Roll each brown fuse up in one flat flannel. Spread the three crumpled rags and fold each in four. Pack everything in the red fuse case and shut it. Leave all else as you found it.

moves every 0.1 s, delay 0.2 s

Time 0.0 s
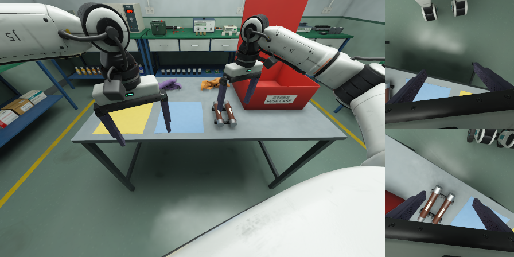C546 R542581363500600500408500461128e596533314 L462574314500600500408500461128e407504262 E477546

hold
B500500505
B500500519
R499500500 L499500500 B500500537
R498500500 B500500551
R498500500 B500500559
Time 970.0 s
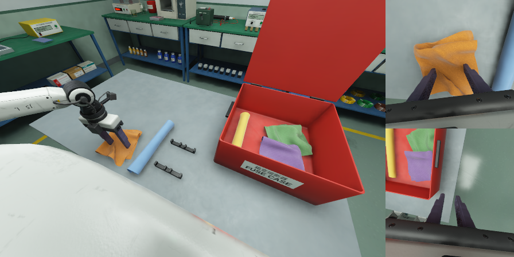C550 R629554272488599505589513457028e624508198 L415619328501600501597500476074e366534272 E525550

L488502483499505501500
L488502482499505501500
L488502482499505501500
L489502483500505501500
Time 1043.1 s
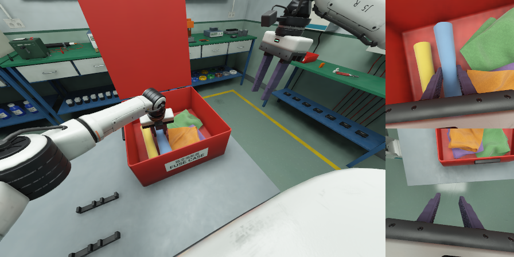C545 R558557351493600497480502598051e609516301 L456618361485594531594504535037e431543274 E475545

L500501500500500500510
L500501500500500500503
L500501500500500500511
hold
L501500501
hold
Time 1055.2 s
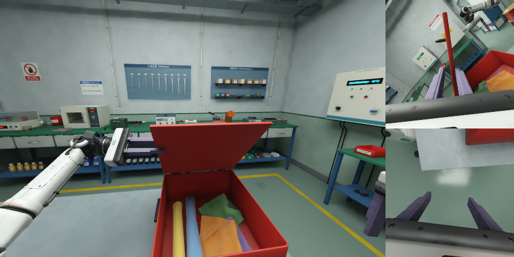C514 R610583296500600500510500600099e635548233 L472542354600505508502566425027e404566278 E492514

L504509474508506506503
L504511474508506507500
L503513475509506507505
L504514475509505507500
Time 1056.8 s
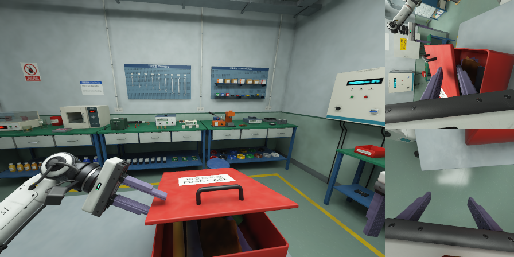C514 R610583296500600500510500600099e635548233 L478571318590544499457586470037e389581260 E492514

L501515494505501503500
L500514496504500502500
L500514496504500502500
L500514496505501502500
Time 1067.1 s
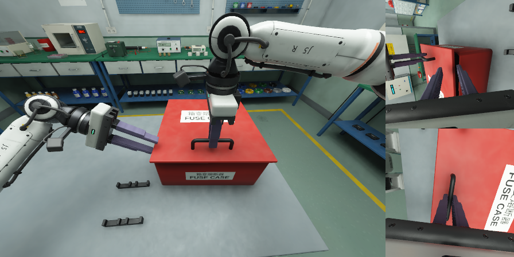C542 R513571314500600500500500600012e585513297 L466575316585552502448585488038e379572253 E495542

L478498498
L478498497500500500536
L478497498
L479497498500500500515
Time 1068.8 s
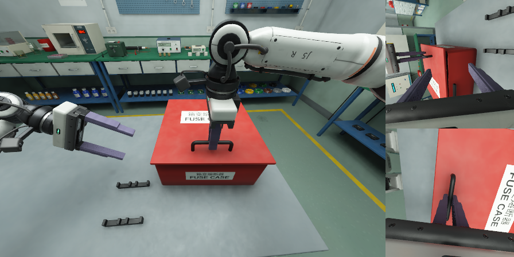C542 R513574314500600500500500600012e586514297 L448573314585552502448585488100e373568246 E495542

R500503500
hold
hold
R502501501500499500500
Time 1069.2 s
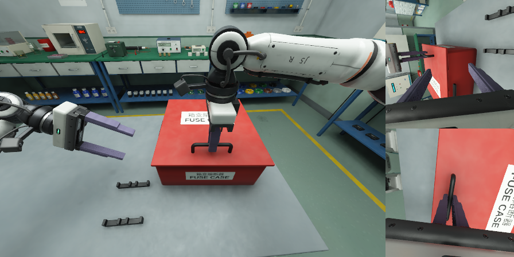C542 R513576314500600500500500600012e586515297 L448573315585552502448585488100e373568246 E495542

R503501502
R505500503
R508500504500498500500
R509500505500498500500
R508500504500498500500 L500500500
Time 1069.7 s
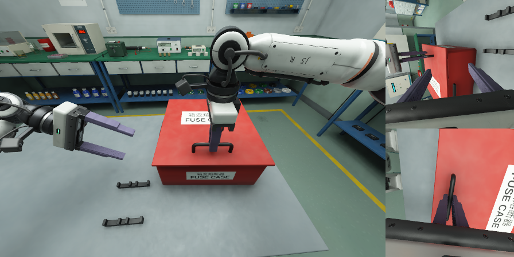C542 R514576314500600500499500600012e587515297 L448573315585552502449585488100e373568246 E495542

R507500504
R508500505500498500500
R510500506
R509500505501498499500
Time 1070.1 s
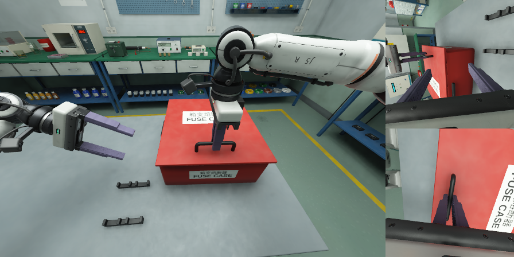C542 R517576315500600499496501600012e589516296 L448573314585552502449585488100e373568246 E495542

R508500504
R508500504500499499500
R509500505
R508500504500499500500
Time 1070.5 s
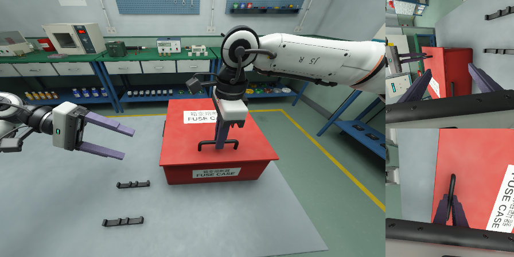C542 R519576317500600500494500600012e591517296 L448573314585552502449585488100e374568246 E495542

R507500503
R505500503501500500500
hold
hold
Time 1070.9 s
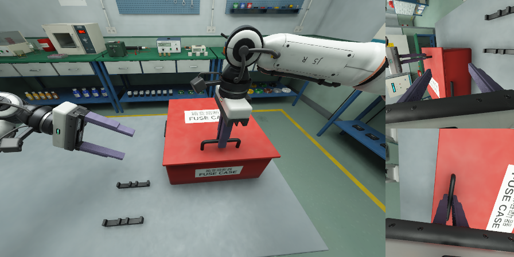C542 R521576318499600500492500600012e592517295 L448573314585552502449585488100e374568246 E495542

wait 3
R502500501500500499510
R501500500500500499515
hold
hold
R500500500
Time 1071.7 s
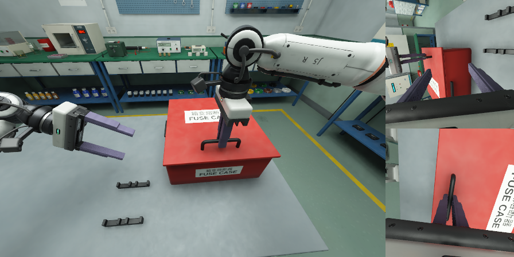C542 R521576318500600500492500600027e592517295 L448573314585552502448585488100e373568246 E495542

R499500500501500500514
hold
R500498500500500500506
R501492500 L499500499
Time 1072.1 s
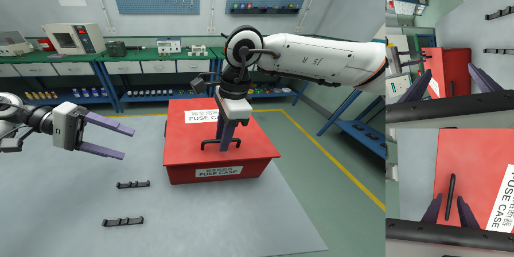C542 R521576318500600501492499600041e592517295 L448573314585552502448585488100e373568246 E495542

R500484500500500500507 L497499498500500502503
R500475500e497485497 L495498496500500503500
R500469499500500500507 L493497494500500504500
R500470500 L491496492500500505500
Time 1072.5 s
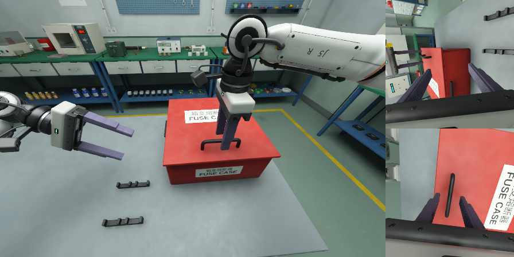C542 R521569318500600500492500600054e591513294 L446573314584554502447584488100e372566245 E495542

R501475500500500500506 L489495491500500506500
R505481500 L488495489500500507500
R511487499500500500508 L487495488501500508500
R520490498e514495490 L486494488501500508500
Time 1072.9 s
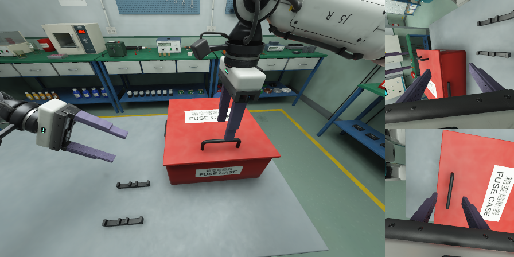C542 R522558318500600501492499600067e591508293 L442571309579561502439578487103e370562243 E495542

R528491497500500499507e520490484 L485494487500500508503
R535492497e526494481 L485494486500501509500
R540493496499500500507e530502480 L484493486500501509504
R545494496e531503476 L485494487500500509500
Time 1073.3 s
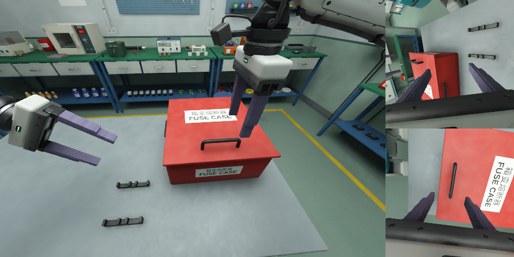C542 R533553316500600501492499600082e600506286 L435568304570571503430570488103e366556239 E495542

R548494495500500500507e531501472 L485494487500500509504
R547493495e529505473 L486494487500500508500
R546494495500500499507e525509476 L487494488501500507500
R543496496e521511479 L488496490500501507500
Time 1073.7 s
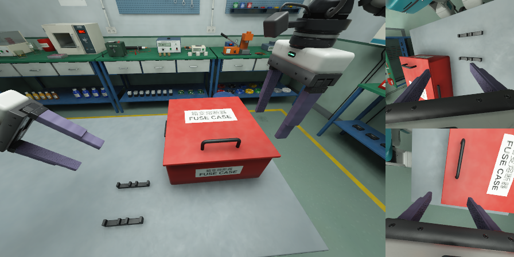C542 R554551314499600501492499600096e613508275 L428566298560580504421560488108e364551236 E495542

R539496496499500499507e517507480 L489496491500501507500
R532497497e513505483 L491497492500500505500
R524497498e509504488 L493497493500500504503
R513498499 L496498497
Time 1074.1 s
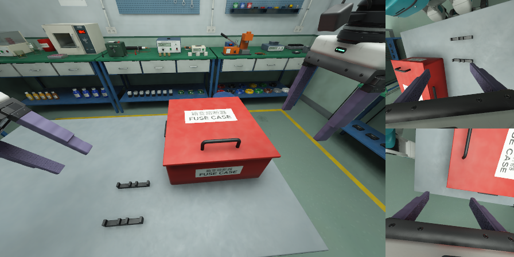C542 R571549312499600500492500600110e621512266 L424564294552585504415552489108e363548234 E495542

hold
hold
R500500500 L500500500500500500503
hold
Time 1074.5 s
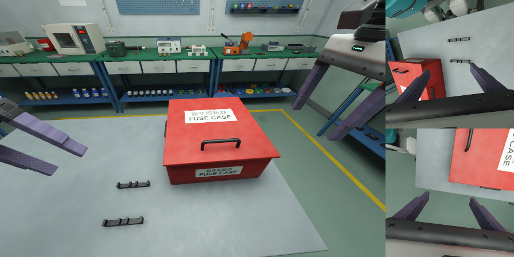C542 R574549312500600500492500600110e623512264 L423563293551586504414551489111e363547233 E495542

hold
hold
hold
hold
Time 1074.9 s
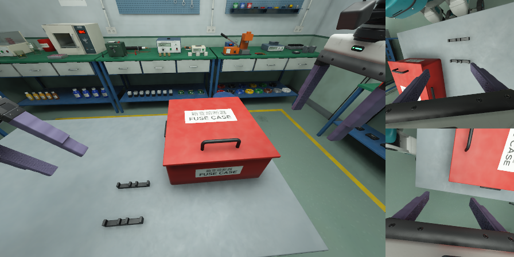C542 R574549312500600500492500600110e623512264 L423563293550586504414551489111e363547233 E495542

hold
hold
hold
hold
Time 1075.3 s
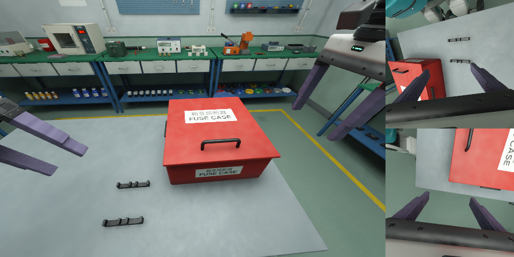C542 R574549312500600500492500600110e623512264 L423563293550586504414551489111e363547233 E495542

done
